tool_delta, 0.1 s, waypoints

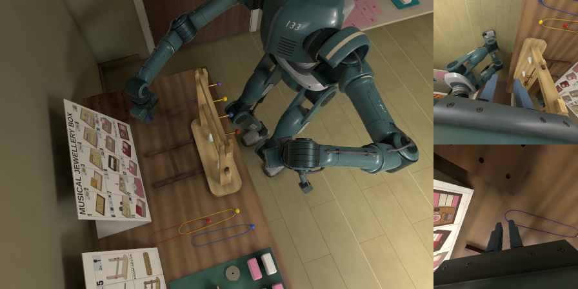R -286 1051 628, 1 100 0, 50 0 87, 14. L 158 784 349, -9 91 41, -98 0 -20, 35. Base. Camera 1097, -1 90 44, 100 2 0

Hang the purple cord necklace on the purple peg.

R500500519500500491500 L500500500499499500500 B500500500
